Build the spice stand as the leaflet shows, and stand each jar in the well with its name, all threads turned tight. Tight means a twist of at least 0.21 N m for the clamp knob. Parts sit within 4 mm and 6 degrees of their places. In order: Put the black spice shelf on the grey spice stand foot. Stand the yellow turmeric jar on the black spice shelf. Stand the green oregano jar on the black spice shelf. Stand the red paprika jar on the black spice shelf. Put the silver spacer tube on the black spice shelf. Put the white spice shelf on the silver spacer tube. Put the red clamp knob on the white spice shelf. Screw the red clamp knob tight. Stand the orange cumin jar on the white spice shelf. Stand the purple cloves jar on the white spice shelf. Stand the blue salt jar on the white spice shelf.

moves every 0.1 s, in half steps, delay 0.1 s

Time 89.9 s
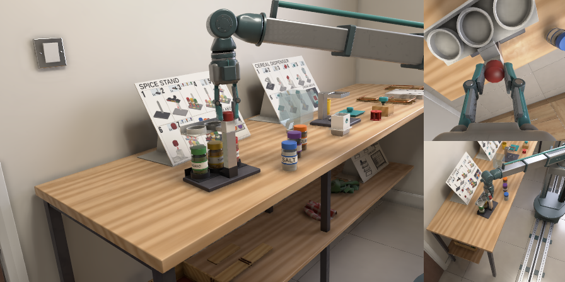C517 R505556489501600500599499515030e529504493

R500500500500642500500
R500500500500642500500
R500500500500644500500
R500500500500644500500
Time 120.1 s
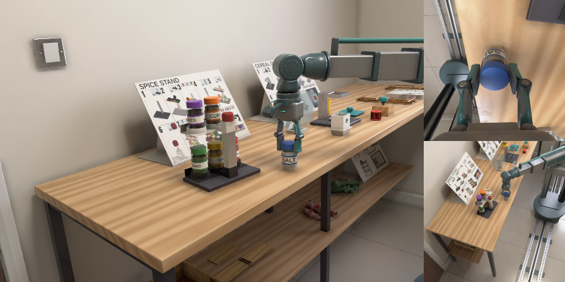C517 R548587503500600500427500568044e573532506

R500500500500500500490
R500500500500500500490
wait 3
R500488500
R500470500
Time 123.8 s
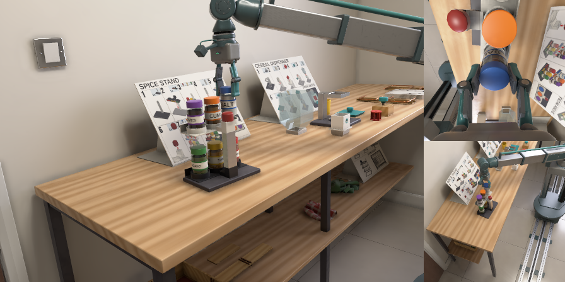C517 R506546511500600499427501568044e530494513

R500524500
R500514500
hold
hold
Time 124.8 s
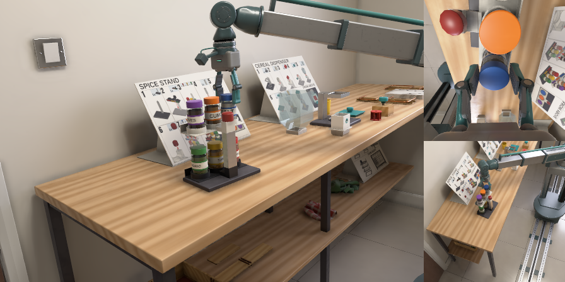C517 R506550511500600499427501568054e531499513

hold
R500494500
R500482500
R500458500500500500523
R500430500
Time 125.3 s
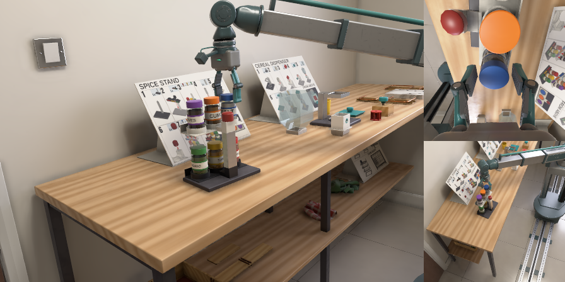C517 R506549511500600499427501568057e531498513

R500408500
R500398500
R500408500
R500432500
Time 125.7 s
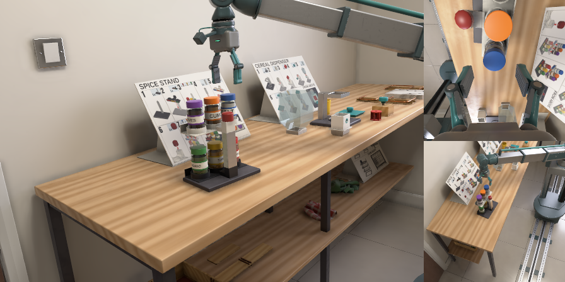C517 R506535511500600499427501568074e530485513

R500460500
hold
hold
hold
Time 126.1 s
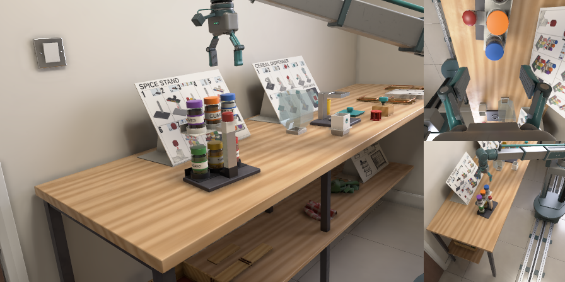C517 R506525511500600499427501568080e530477513

hold
hold
hold
hold
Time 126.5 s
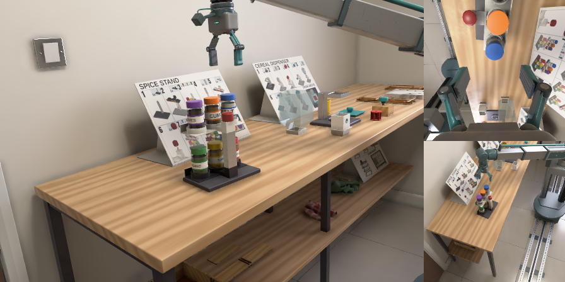C517 R506525511500600499427501568080e530477513

hold
hold
hold
hold
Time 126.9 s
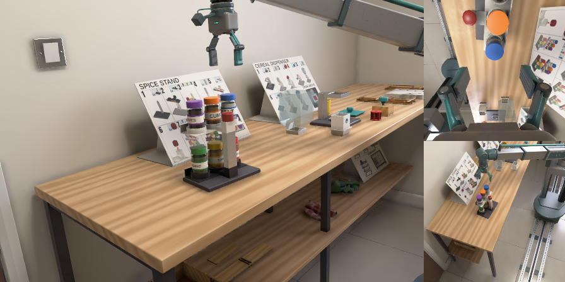C517 R506525511500600499427501568080e530477513

done
